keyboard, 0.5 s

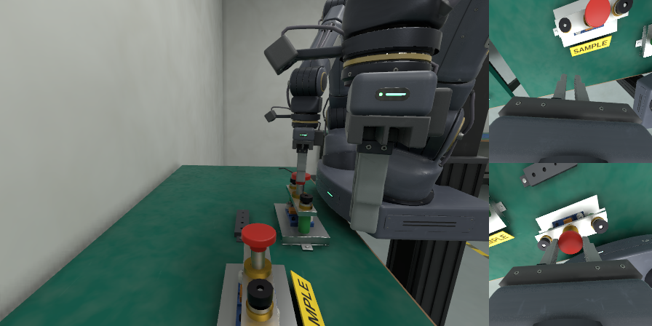R 148 166 577, 0 100 0, 27 0 96, 46. L 115 98 207, 0 100 0, 37 0 93, 15. Base. Camera 314, 0 23 97, 100 -1 0

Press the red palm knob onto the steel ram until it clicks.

R> a1 r5 x10
